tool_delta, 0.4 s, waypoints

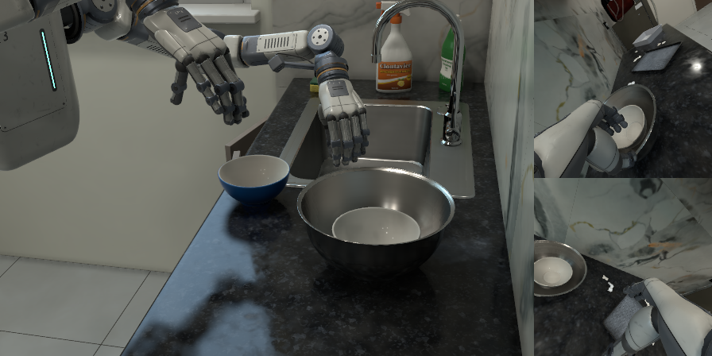R -102 322 851, 0 100 0, 82 0 -58, 96, tips 15 -12 123, 21 106 124, 4 106 125, -13 107 122, -28 104 102. L 99 524 1081, 3 98 -19, -13 19 97, 40, tips 15 -19 125, 21 -74 126, 4 -74 125, -12 -75 121, -28 -76 110. Camera 694, -3 46 89, 100 6 0

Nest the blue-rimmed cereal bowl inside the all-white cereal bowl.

R500500500 L574641472505504516499t500499500i500500500m500500500r500500500l500500500
